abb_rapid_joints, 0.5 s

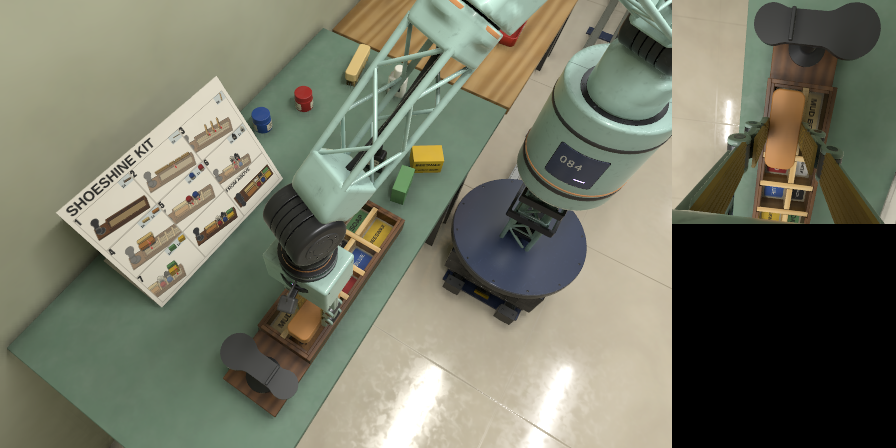R joints 22 48 89 0 43 -22, 834 -321 930, 0 0 -100, 0 -100 0, 49. Torso joints 155. Camera 1062 -119 1814, -40 -27 -88, -55 83 0
MoveAbsJ [21.8,48.1,89.3,0.1,42.5,-21.7], vmax, fine, tool0;
g_MoveTo 48.7;
Set_torso [155.1];

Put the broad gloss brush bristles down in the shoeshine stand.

MoveAbsJ [21.8,50.0,89.8,0.0,40.1,-21.7], vmax, fine, tool0;
g_MoveTo 38.2;
